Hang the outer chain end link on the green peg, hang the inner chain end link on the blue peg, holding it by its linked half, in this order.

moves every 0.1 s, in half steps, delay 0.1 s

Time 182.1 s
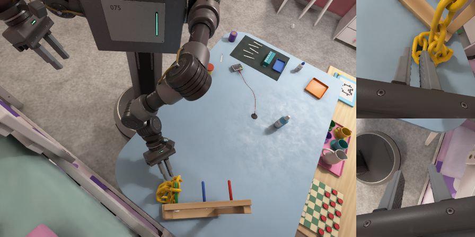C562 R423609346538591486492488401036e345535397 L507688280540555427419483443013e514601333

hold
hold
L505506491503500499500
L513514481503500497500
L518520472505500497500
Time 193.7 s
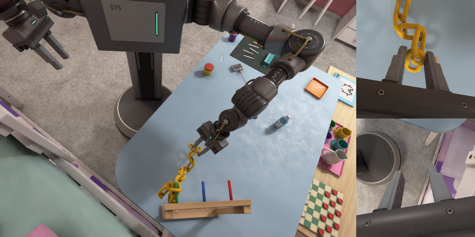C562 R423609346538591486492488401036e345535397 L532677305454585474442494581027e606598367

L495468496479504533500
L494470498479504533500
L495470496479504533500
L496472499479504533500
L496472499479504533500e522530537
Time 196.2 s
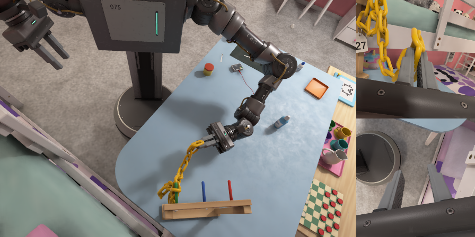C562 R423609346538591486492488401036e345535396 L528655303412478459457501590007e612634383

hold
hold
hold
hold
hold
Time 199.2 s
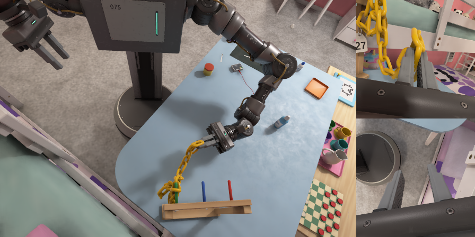C562 R423609346538591486492488401036e345535396 L528655303412478459457501590007e612634383

hold
hold
hold
hold
hold
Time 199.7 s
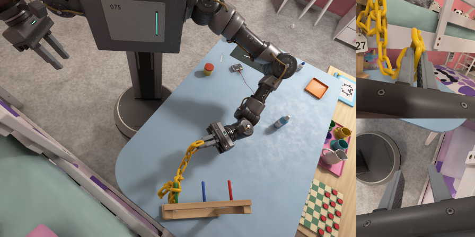C562 R423609346538591486492488401036e345535396 L528655303412478459457501590007e612634383

hold
hold
hold
hold
hold
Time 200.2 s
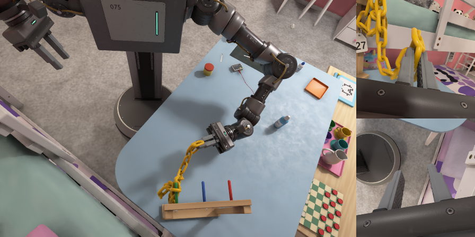C562 R423609346538591486492488401036e345535396 L528655303412478459457501590007e612634383

hold
hold
hold
hold
hold
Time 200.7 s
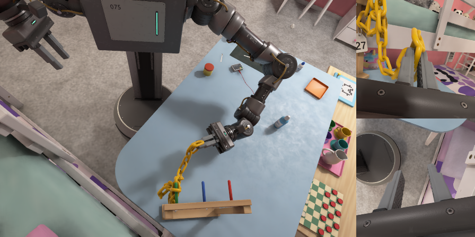C562 R423609346538591486492488401036e345535396 L528655303412478459457501590007e612634383

hold
hold
hold
hold
hold
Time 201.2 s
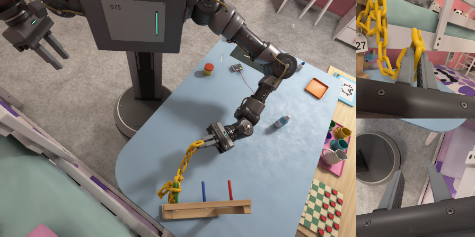C562 R423609346538591486492488401036e345535396 L528655303412478459457501590007e612634383

hold
hold
hold
hold
hold
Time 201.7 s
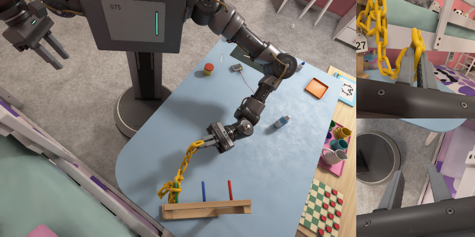C562 R423609346538591486492488401036e345535396 L528655303412478459457501590007e612634383

hold
hold
hold
L499502504509498497500
L498506508519494494500
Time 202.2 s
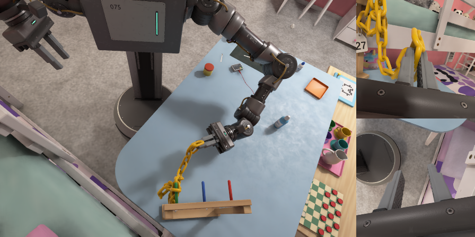C562 R423609346538591486492488401036e345535396 L528655303412478459457500590007e613634384

L498506512526490492500
L498510514533490490500
L499512515535490488500
L498512514535488488500
L497514516535488488500e517464520
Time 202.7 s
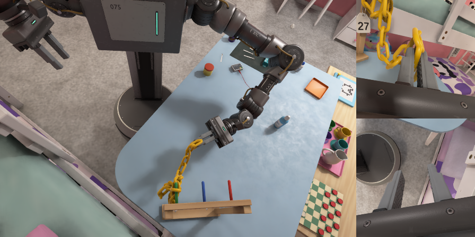C562 R423609346538591486492488401036e345535396 L528657306415497448449481584007e618626390

L497516516537488489500e513462513
L499516515537490489500e512468514
L498516514535490488500e509474511
L499518515535490488500
L497520516535488488500
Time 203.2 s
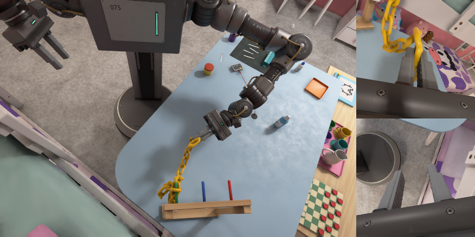C562 R423609346538591486492488401036e345535397 L527661310421523443439462569007e620618393

L497520516535488488500
L497522516535488488500
L498522514535490488500
L497524516537490489500
L499524515537488489500
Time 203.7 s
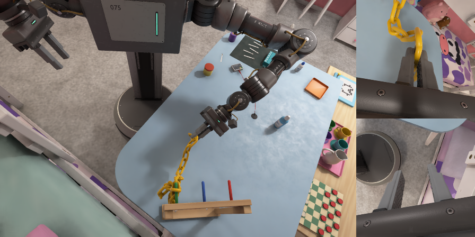C562 R423609346538591486492488401036e345535397 L527667314430547446428450549007e620614390

L499526515535488488500
L497526516535490488500
Re498500499 L497528516536490486500e479472455
L499528516536488486500e478472453
Re499500497 L499528515535488488500e475474454
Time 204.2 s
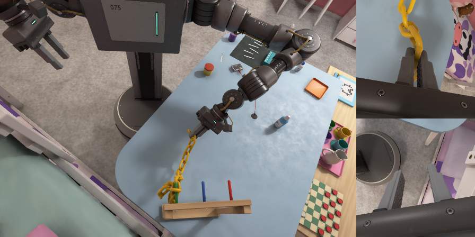C562 R423609346538591486492488401036e345535396 L526674318441569458419446525007e615608381

L500524513530490491500
L499518510521494492500
L500510506512496495500
hold
hold
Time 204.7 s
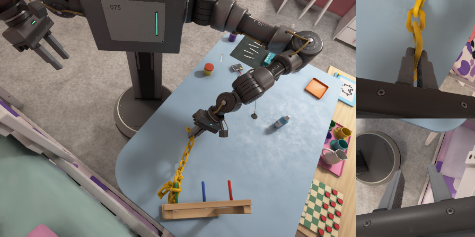C562 R423609346538591486492488401036e345535396 L526679320448580469415448509007e612605375

hold
hold
hold
hold
hold
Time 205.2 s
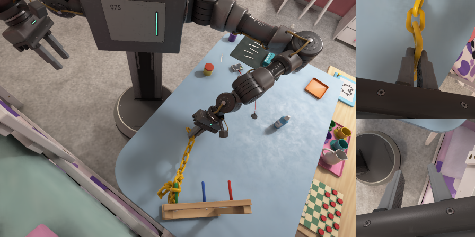C562 R423609346538591486492488401036e345535396 L526678320448580469415448509007e612605375

hold
hold
hold
hold
hold
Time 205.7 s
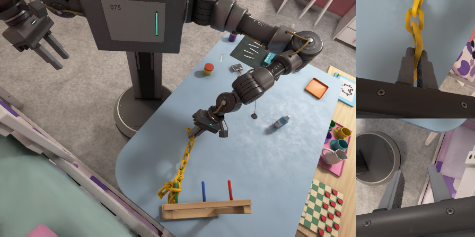C562 R423609346538591486492488401036e345535396 L526678320448580469415448509007e612605375

hold
L500498500502498494500
L501498498504494487500
L501500498507488477500
L501502498507486473500
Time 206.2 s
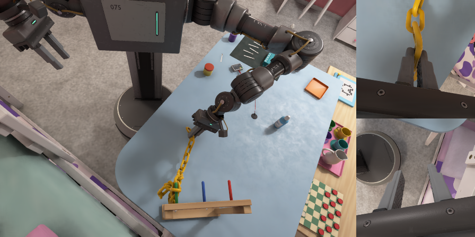C562 R423609346538591486492488401036e345535396 L526678320454583469412453506007e609602370

L501500498507486471500
L501498498510486470500
L501498498510484470500
L501498496507484471500
L503498499506488475500
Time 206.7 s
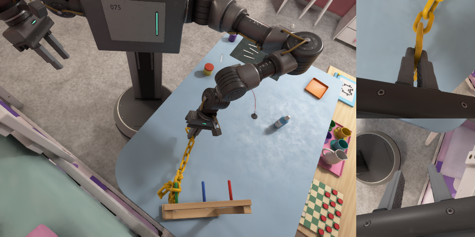C562 R423609346538591486492488401036e345535396 L527678319480594472403476491007e594593356

L502498501506492483500
L502498501503496490500
L502500501501498496500
L500500500
hold
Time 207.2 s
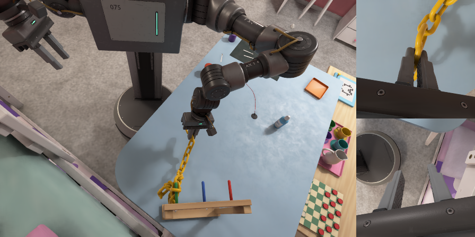C562 R423609346538591486492488401036e345535396 L527678319492596474402487485007e588590351

hold
L500506500504504495500e488494492
L503512499508510488500
L505518497510516482500
L505520497513520479500
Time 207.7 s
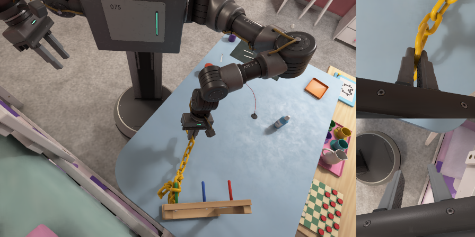C562 R423609346538591486492488401036e345535396 L527680319495597477401493489007e583589348

L507522498514522475500
L508522496515522473500
L508522496514522475500
L508522496516522476500e433490472
L506522496516522476500e423480473
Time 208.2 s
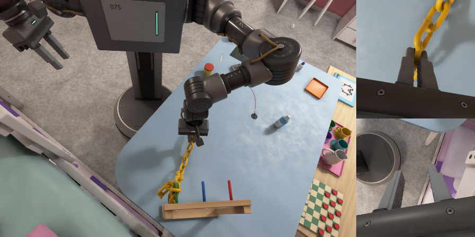C562 R423609346538591486492488401036e345535396 L529685318513599489401514509007e569589341

L506520494514522475500
L506520494511520478500
L508524494511518480500
L508528496507516485500
L506526494504514489500
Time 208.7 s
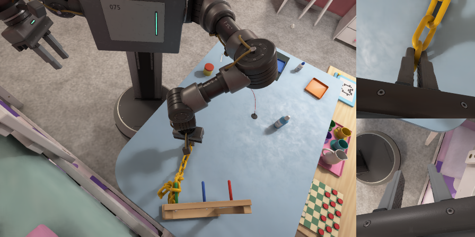C562 R423609346538591486492488401036e345535396 L530691317530595497409530528007e554589336

L502516494501510492500
L499510496499508496511
L499506497
L501502498500502500500
hold
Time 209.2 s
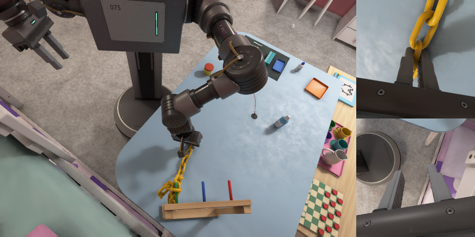C562 R423609346538591486492488401036e345535396 L531694315534594495413534535018e551591334

hold
L496490501
L493480502500500500507
L491470503499500502500
L494468504500500506504
